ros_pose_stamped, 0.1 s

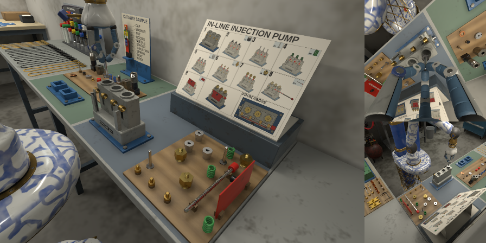R 412 159 1046, 0 -1 -100, 91 41 0, 4, tips 0 -10 146, 8 5 146, -10 5 146. Base. Camera 110 -453 1237, 63 56 -54, 69 -72 7
pose: {position: {x: 0.4116, y: 0.1595, z: 1.0463}, orientation: {x: 0.544, y: 0.839, z: -0.003, w: 0.005}}
gripper: {position: 0.0044}
thumb: {thumb_x: 0.0000, thumb_y: -0.0096, thumb_z: 0.1463}
index: {index_x: 0.0085, index_y: 0.0049, index_z: 0.1463}
middle: {middle_x: -0.0098, middle_y: 0.0054, middle_z: 0.1460}
base: {forward: 0.0000, left: 0.0000, turn_left: 0.000}

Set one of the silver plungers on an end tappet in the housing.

pose: {position: {x: 0.4122, y: 0.1628, z: 1.0430}, orientation: {x: 0.543, y: 0.839, z: 0.000, w: 0.003}}
gripper: {position: 0.0000}
thumb: {thumb_x: 0.0000, thumb_y: -0.0032, thumb_z: 0.1426}
index: {index_x: 0.0001, index_y: -0.0004, index_z: 0.1409}
middle: {middle_x: -0.0026, middle_y: 0.0014, middle_z: 0.1421}
base: {forward: 0.0002, left: -0.0001, turn_left: 0.000}
